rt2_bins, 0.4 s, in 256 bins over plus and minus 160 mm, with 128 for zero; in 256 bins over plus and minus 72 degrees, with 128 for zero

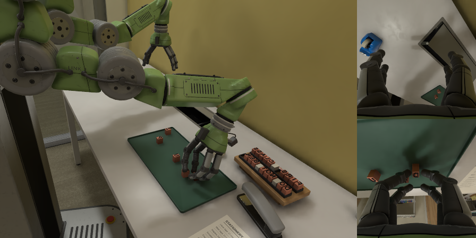R 417 -196 35, -44 -13 -89, 28 -96 0, 20, tips 19 -18 146, 18 18 147, -18 16 146, -18 -16 146. L 409 421 162, 0 0 -100, 86 -50 0, 126, tips 18 74 147, 18 -74 147, -18 -74 147, -18 74 147. Base. Camera 233 -716 504, 21 85 -48, 98 -21 6

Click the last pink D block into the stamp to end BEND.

0 128 128 145 128 128 128 215 128 128 128 128 128 128 128 129 128 128 127 128 128 128 128 128 128 128 0 128 128 128 128 128 128 128 128 128 128 128 128 128 128 128
